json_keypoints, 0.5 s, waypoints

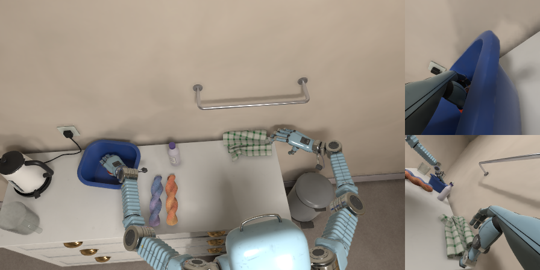R 637 -256 938, 18 29 -94, 50 79 34, 91, tips 16 34 128, 25 142 127, 6 142 127, -11 142 122, -28 144 107. L 616 577 860, -13 22 -97, -85 -53 0, 65, tips 16 -49 129, 25 -129 128, 6 -131 128, -11 -126 123, -27 -128 106. Camera -44 156 2232, 52 -2 -86, -7 -100 -2
{"right": {"points": [614.7, -291.2, 1051.0, 608.7, -300.5, 919.2, 664.8, -212.2, 957.5], "thumb": [16.2, 33.9, 127.5], "index": [24.8, 141.7, 127.4], "middle": [6.4, 141.8, 127.3], "ring": [-11.3, 142.4, 122.4], "little": [-27.6, 144.2, 106.7]}, "left": {"points": [632.2, 550.2, 975.6, 579.9, 554.1, 859.6, 652.1, 599.1, 859.8], "thumb": [16.2, -48.6, 128.6], "index": [24.7, -129.0, 127.9], "middle": [6.3, -131.3, 127.5], "ring": [-11.3, -126.4, 122.9], "little": [-27.4, -127.8, 106.2]}}

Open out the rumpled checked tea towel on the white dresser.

{"right": {"points": [615.0, -290.9, 1051.0, 617.8, -286.4, 925.1, 656.2, -225.6, 951.4], "thumb": [16.1, 46.7, 127.4], "index": [24.8, 117.4, 127.4], "middle": [6.4, 117.7, 127.2], "ring": [-11.3, 118.1, 122.4], "little": [-27.5, 120.5, 106.1]}, "left": {"points": [632.4, 550.3, 974.3, 570.4, 548.1, 858.4, 661.4, 604.8, 858.3], "thumb": [16.2, -36.6, 127.6], "index": [24.7, -141.1, 127.5], "middle": [6.3, -141.4, 127.5], "ring": [-11.3, -141.3, 122.8], "little": [-27.4, -143.0, 106.2]}}
